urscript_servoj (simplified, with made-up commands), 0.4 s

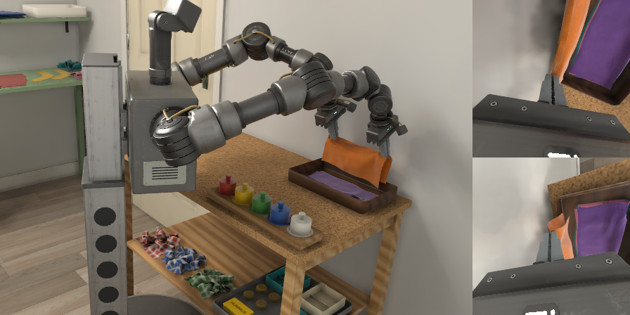R joints 113 -2 -134 46 -45 35 -143, 770 -81 155, 37 20 -91, -80 -42 -42, 2. L joints 121 -4 -127 71 -68 17 99, 674 100 155, 38 20 -91, -80 -42 -42, 2. Torso joints 594. Base. Camera -91 -1386 687, 25 90 -36, 97 -24 6
right: servoj([1.9803, -0.0340, -2.3325, 0.7979, -0.7822, 0.6174, -2.4957])
right: rq_move(250)
left: servoj([2.1171, -0.0631, -2.2145, 1.2322, -1.1898, 0.2995, 1.7275])
left: rq_move(249)
set_torso([0.594])
set_base([0.000, 0.000, 0.0000])

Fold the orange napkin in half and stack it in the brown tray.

right: servoj([1.9572, -0.0247, -2.3268, 0.8033, -0.7671, 0.6026, -2.4927])
right: rq_move(243)
left: servoj([2.0973, -0.0720, -2.2224, 1.2260, -1.1921, 0.2928, 1.7247])
left: rq_move(245)
set_base([0.000, 0.000, -0.0006])
